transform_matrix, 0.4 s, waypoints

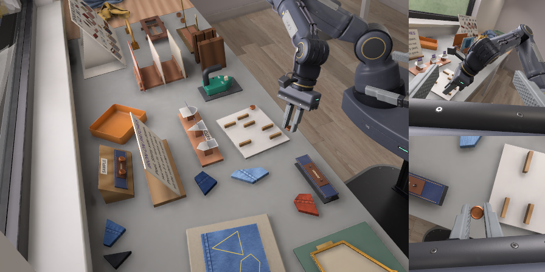R 445 -145 83, 40 8 -91, 21 -98 0, 18. L 345 54 318, 23 -97 -7, -94 -24 24, 110. Camera 1012 494 826, -31 -68 -66, -85 51 -13
right matrix: 0.893 0.213 0.397 0.445 0.196 -0.977 0.084 -0.145 0.406 0.003 -0.914 0.083; gripper: 0.018
left matrix: 0.250 -0.942 0.225 0.345 -0.012 -0.236 -0.972 0.054 0.968 0.240 -0.070 0.318; gripper: 0.110

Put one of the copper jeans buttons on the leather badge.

right matrix: 0.766 0.544 0.342 0.457 0.498 -0.839 0.219 -0.059 0.406 0.003 -0.914 0.077; gripper: 0.000
left matrix: 0.249 -0.942 0.225 0.345 -0.012 -0.235 -0.972 0.054 0.968 0.239 -0.070 0.318
